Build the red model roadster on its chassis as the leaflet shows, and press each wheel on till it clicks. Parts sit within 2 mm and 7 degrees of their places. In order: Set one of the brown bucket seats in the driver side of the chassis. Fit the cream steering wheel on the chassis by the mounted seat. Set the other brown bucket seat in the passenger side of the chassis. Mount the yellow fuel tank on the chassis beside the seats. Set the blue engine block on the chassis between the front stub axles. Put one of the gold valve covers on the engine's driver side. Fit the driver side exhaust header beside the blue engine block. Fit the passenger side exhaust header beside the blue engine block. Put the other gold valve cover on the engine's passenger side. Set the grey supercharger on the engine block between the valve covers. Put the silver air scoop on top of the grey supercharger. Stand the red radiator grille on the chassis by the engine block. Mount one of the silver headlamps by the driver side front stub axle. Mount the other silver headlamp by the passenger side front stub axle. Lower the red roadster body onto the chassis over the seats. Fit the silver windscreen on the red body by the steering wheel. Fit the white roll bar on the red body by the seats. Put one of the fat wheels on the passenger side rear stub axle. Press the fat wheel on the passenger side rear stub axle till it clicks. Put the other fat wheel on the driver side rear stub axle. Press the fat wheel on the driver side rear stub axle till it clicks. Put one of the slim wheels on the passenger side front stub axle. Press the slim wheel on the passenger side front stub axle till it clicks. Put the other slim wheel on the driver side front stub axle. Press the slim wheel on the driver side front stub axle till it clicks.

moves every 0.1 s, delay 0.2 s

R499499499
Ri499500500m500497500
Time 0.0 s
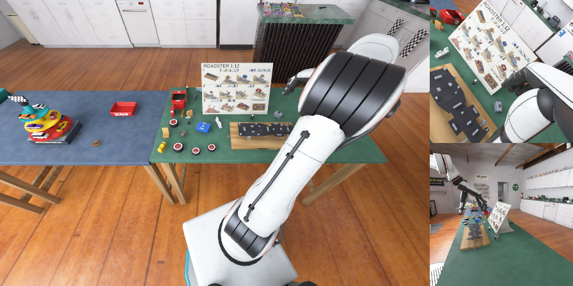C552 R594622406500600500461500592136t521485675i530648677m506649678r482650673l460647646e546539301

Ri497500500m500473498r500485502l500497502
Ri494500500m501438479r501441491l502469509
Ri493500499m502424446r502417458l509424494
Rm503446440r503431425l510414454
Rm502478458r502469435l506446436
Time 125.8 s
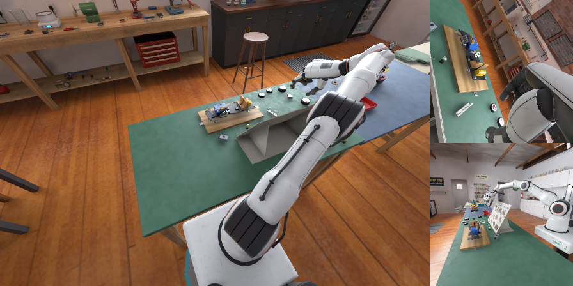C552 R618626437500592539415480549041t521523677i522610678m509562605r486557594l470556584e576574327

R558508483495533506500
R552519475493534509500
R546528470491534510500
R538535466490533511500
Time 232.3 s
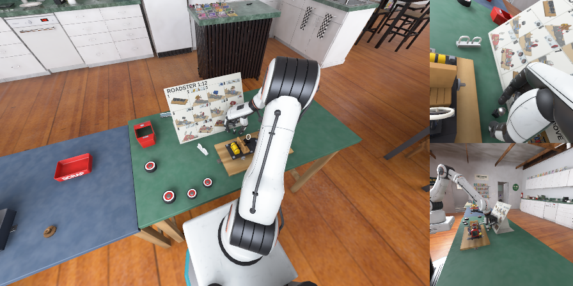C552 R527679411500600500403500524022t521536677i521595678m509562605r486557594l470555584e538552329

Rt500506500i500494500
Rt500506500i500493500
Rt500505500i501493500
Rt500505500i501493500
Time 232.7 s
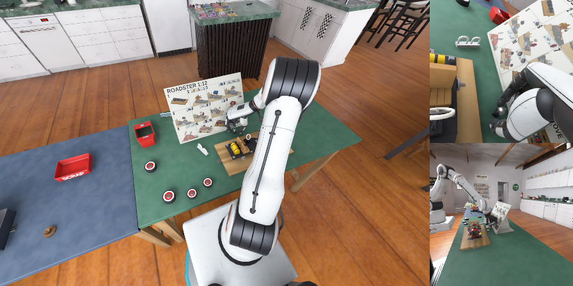C552 R527679411500600500403500525012t521542677i522589679m509562605r486557594l470555584e538552329

Rt500506500i501493500
Rt500506500i501493500
Rt500503500
Rt501505498i501493497m500500499r500500499
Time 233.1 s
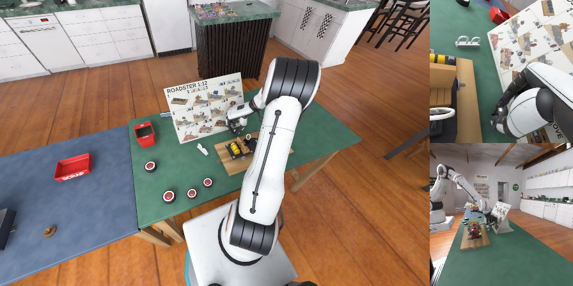C552 R527679411500600500403500525002t521548677i523582679m509562605r486557594l470555584e538552329

Rt501510497i501489496m500500495r500500496l500501497
Rt502514495i502487495l501501496
Rm500500495r500500496
Rt502515496i502487496m500500496r500500496l501501496
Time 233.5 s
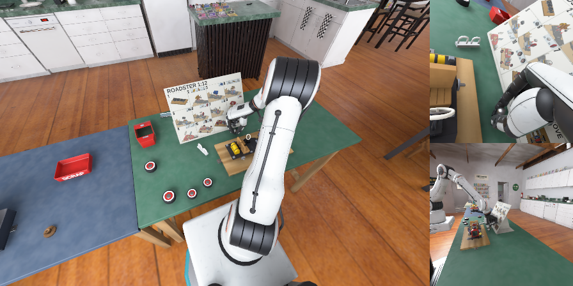C552 R527679411500600500403500525000t521549677i523579678m509562601r486557591l470556582e538552329

R500496499m500500496r500500496
R500485498501501500500m500500496r500501496l500501497
R502471498501503500500t502514496m500500496r500501496l500501497
R506458497500506500500m500500496r500501496l500501497
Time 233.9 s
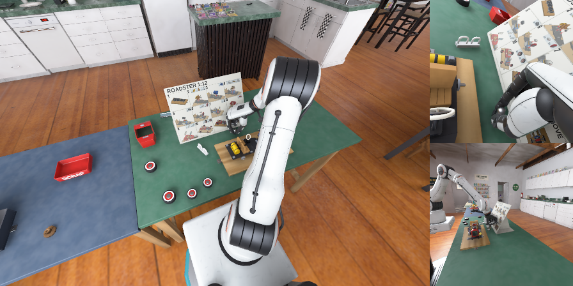C552 R527678411500600500403500525000t521550677i523579679m509563597r486557587l470557578e538551327

R510450496500508500500m500500496r500501496l500501497
R512448494500510500500m500500496r499501497l500501497
R515449493499511500500
R519450492499512500500m500501497r499502498
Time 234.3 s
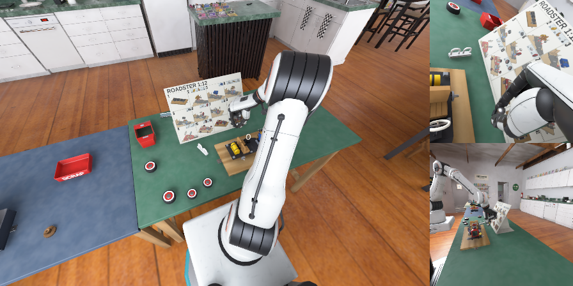C552 R531656409500600501407500537000t521550677i523579679m509563591r486559581l469559574e536543315

R521452492499513500500
R526453490499514500500
R529456489500515500500
R534461487500515500500
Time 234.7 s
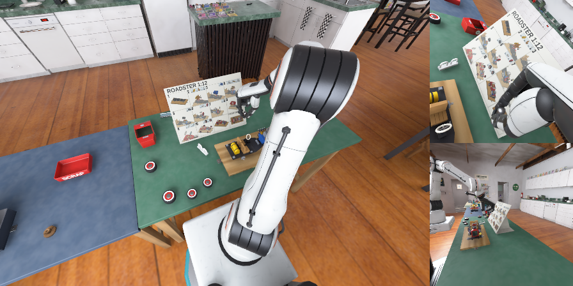C552 R540635406500600501416500554001t521550677i523579679m509564589r485560580l469559572e534536302

R538467485499515500500
R543477484499515499500
R547488483499515499500
R548502482499515500500
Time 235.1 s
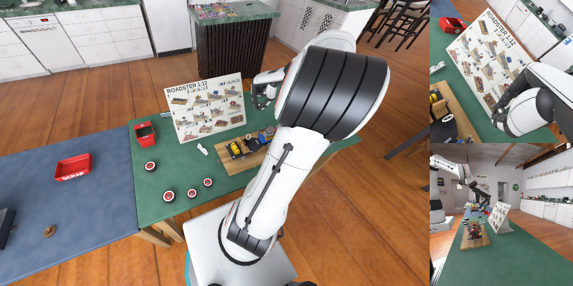C552 R557621400500600501431499572001t521550677i523579679m509564589r485560580l469559572e533534292

R546514482500514500500
R541527484500513499500
R537536486499513498500
R531543488499512498500
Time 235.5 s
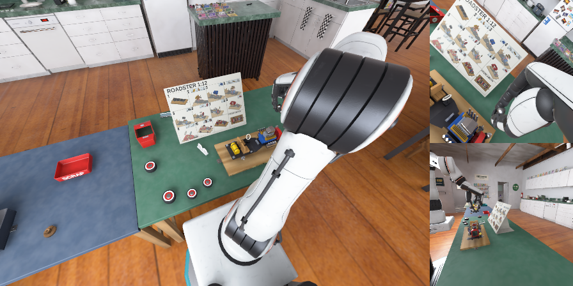C552 R574624393499600501446499584001t521550677i523579679m509564589r485560580l469559572e535534290

R525546490500511499500
R518547492500510499500
R513544494500508498500
R507537497500505498500
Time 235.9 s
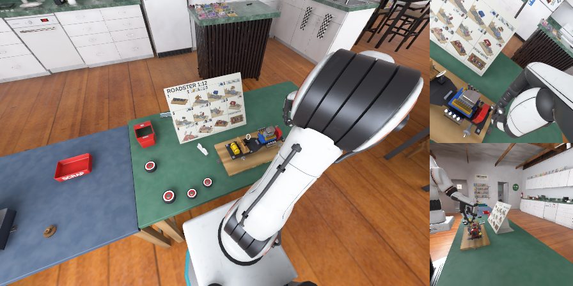C552 R588645388499600500464499593001t521550677i523579679m509564589r485560580l469559572e541535293

R503530498
R500522499
R499516499
R499510500
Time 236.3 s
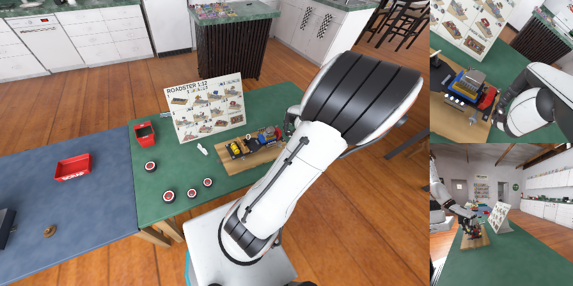C552 R590658387500600500468500595001t521550677i523579679m509564589r485560580l469559572e545537297

R499507500
hold
hold
R499499499
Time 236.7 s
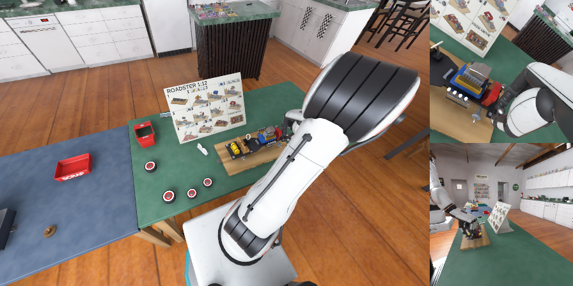C552 R590662388501600500468500595001t521550677i523579679m509564589r485560580l469559572e546538298

R499500499
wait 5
R499500500
hold
hold
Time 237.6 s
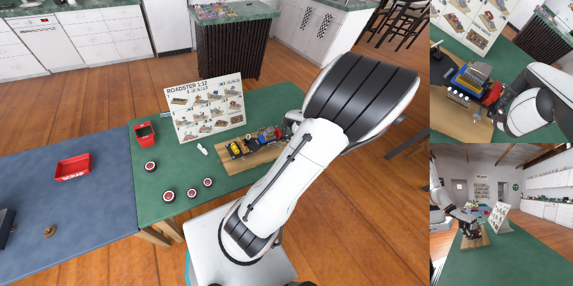C552 R590662388501600500468500595001t521550677i523579679m509564589r485560580l469559572e546538298

hold
R498499499500501500500
R497500499
R497501499
R498502499
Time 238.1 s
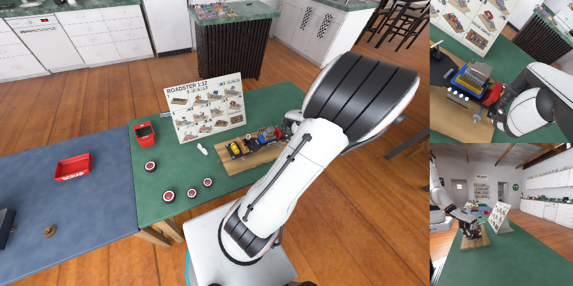C552 R590662388501600500469500595001t521550677i523579679m509564589r485560580l469559572e546538298

R499503499
R499504499
R500504499
R500504499
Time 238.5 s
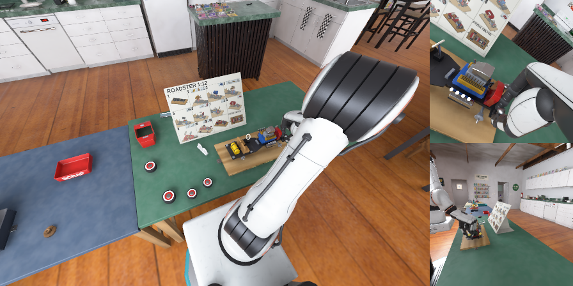C552 R589663387501600500469500595001t521550677i523579679m509564589r485560580l469559572e546538298

R500504500
R500504500
R500504499
R500499500
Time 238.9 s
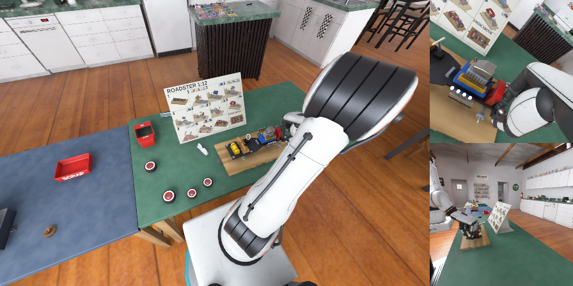C552 R589665388501600500469500595001t521550677i523579679m509564589r485560580l469559572e547538299

hold
R500500500
hold
hold
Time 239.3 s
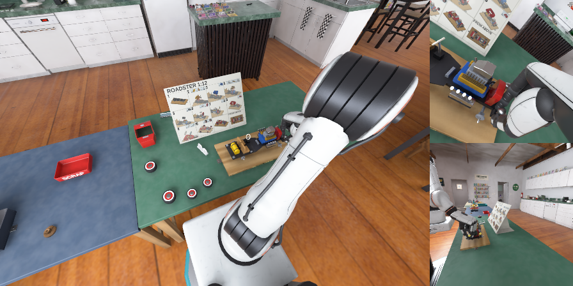C552 R589665388501600500469500595001t521550677i523579679m509564589r485560580l469559572e547538299

hold
R500500499t502509497i502491497
R500499499t500502499i500498499
Rt500499500i500501500
Rt500499500i500501500
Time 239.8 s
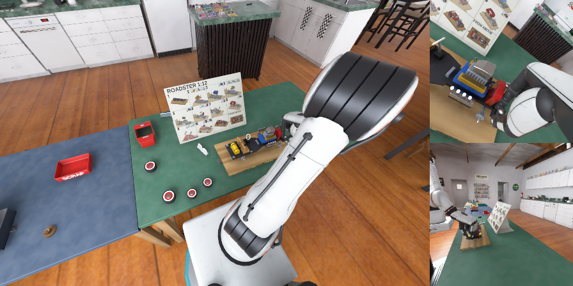C552 R589664387501600500469500595002t521549677i523580679m509564589r485560580l469559572e547538299

Rt500498500i500502500
Rt500497500i499502500
Rt500494500i498508499m500500503r500499502l500499502
Rt500490500i498513499m500496506r501496505l500499504
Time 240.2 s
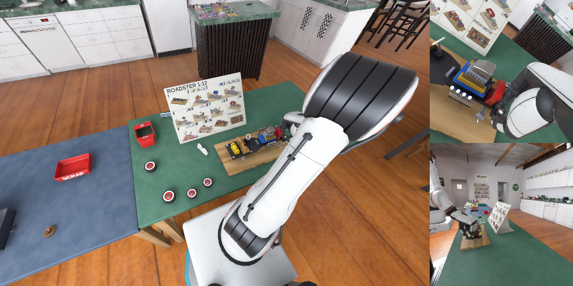C552 R590664387501600500469500595005t521547677i523582679m509564589r485560580l469559572e547538299

Rt500488500i499515500m500500508r500498508l500498504
Rt500493500m500497507r500499505l501498508
Ri500504500m499500509r500500503
Rm499500508r500500503l500501504
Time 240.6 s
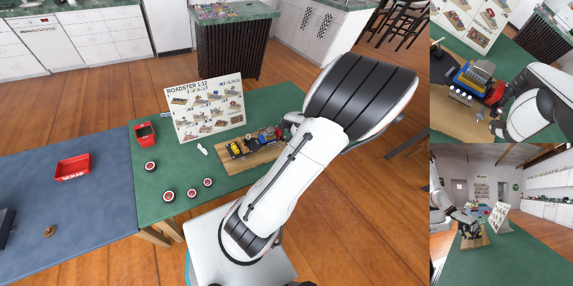C552 R590664387501600500469500595024t521535677i521598679m509561598r486557587l469556580e547538299

Rl501500502
Rr500500503
R499497499r500500503l501499501
R499485499i500499500m500500501r500500503l500499501
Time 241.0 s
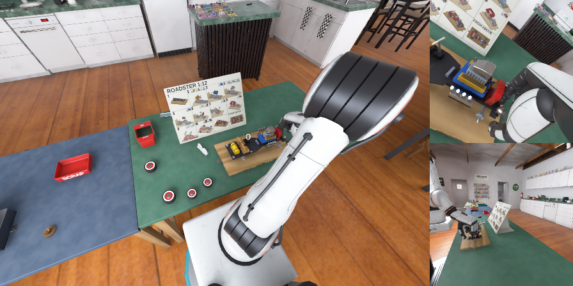C552 R590664387501600500469500595024t521535677i521599678m509562604r486557590l469556583e547538299

R498471500r500500503l500499501
R493456501500502501500
R486447501500504501500t500498500i499502500l501500501
R479443502500506501500t500492500i499507500
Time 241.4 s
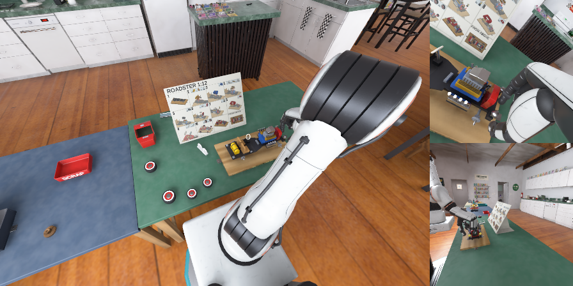C552 R588653387500600501470500595024t521535677i522599678m509561605r486557594l469555584e541536294

R473443502499507501500t501487500i500513500
R468446503499507501500t500484500i500516500
R464447504499508502500t500483500i500517500
R460450504499508502500t500482500i500517500
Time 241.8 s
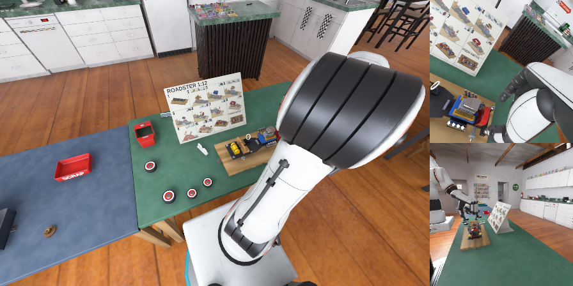C552 R577629388500600500480499598043t521522677i521612678m509562605r486557594l470555585e528532281

R457452504500509502500t500483500i500516500
R454456505500510502500
R452459505500510502500
R449462505500510502500
